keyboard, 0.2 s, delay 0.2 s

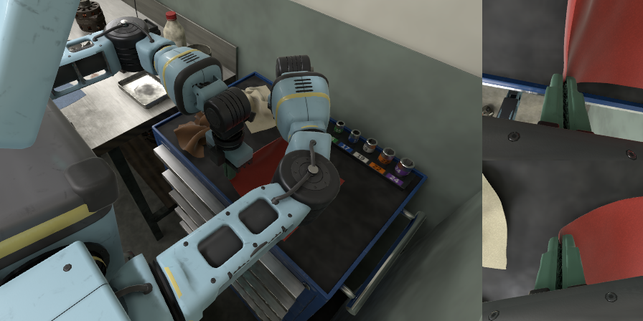R 139 564 566, 8 99 8, 69 0 -73, 3. L -22 564 416, 0 100 0, 67 0 -74, 2. Base. Camera 761, 1 78 63, 100 -1 0

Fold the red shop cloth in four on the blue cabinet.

R> a17 r10 w19 i1 l1 L> a17 r9 w18 x2
